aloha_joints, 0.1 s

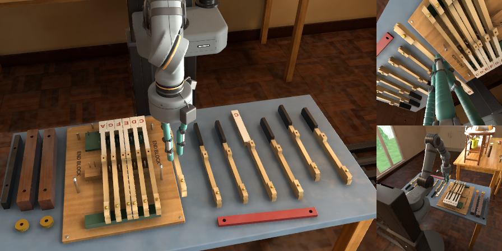R joints 9 -3 24 121 -10 40 -17, 529 -58 115, 1 0 -100, 1 -100 0, 20. Torso joints 717. Base. Camera 1219 -150 840, -72 14 -67, 19 98 0
[0.153, -0.044, 0.421, 2.111, -0.179, 0.692, -0.297, 0.15, 0.717, 0.000, 0.000, 0.000]

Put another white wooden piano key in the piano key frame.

[0.246, -0.021, 0.444, 2.068, -0.190, 0.716, -0.413, 0.09, 0.717, 0.000, 0.000, 0.000]
